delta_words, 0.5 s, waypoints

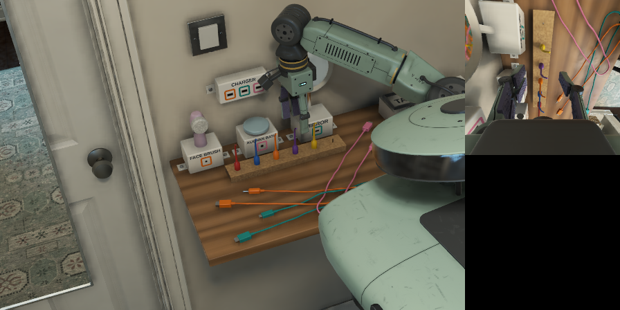R 72 891 1217, 3 100 0, 36 -1 -93, 62. Base. Camera 1012, -6 63 78, 100 9 0

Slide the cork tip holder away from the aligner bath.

R down 96 away 2 cw 3 tipleft 1 B500500500
